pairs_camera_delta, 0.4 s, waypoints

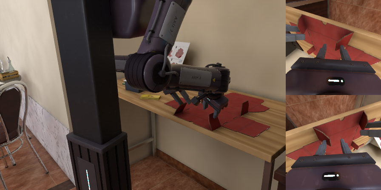R 280 66 1005, 13 59 80, -58 -60 54, 47. L 192 33 1118, 60 77 23, -54 18 82, 44. Base. Camera 481, -6 -94 -33

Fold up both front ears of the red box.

R: position x=-12 y=+18 z=+28 rotation rx=-0.8 ry=+0.3 rz=-0.7 grip=-3 | L: position x=+17 y=+27 z=-11 rotation rx=+0.9 ry=+0.2 rz=+0.3 grip=-1 | base forward=+0 left=+0 turn_left=+0.0
